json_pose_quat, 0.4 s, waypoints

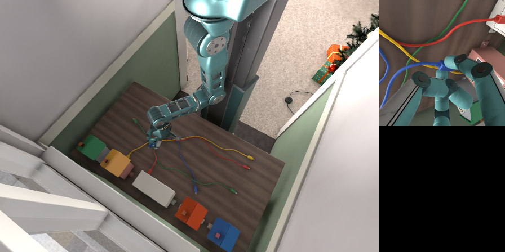R 331 -76 72, 50 -8 -86, 85 -12 51, 21, tips 0 30 107, 11 7 154, -12 7 154. Base. Camera 463 308 1083, -29 -29 -91, -70 72 -1
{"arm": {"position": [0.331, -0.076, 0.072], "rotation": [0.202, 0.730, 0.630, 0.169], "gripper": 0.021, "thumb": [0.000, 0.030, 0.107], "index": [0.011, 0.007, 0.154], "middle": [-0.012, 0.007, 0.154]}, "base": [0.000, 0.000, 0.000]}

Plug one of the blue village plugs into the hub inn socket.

{"arm": {"position": [0.383, 0.020, 0.071], "rotation": [0.171, 0.608, 0.747, 0.206], "gripper": 0.006, "index": [-0.002, -0.001, 0.147], "middle": [0.002, -0.001, 0.146]}}
